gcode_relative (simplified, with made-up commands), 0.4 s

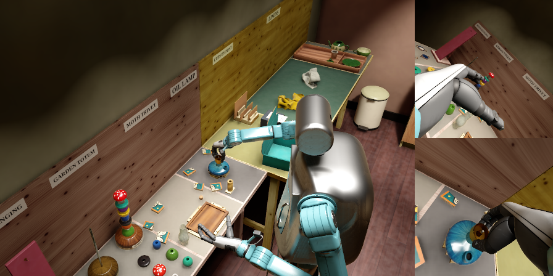R 454 -502 102, 1 2 -100, 72 -70 -1, 35, tips 15 21 124, 25 72 125, 5 71 125. L 385 102 296, 51 -86 7, -86 -51 0, 96, tips 15 12 123, 21 -106 124, 4 -106 125. Base. Camera 237 1050 1458, 14 -78 -61, -99 -17 -1

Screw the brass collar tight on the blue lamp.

T1 G91 G1 X-0.2 Y1.0 Z-2.4 A0.0 B0.0 C-41.1 S20.6
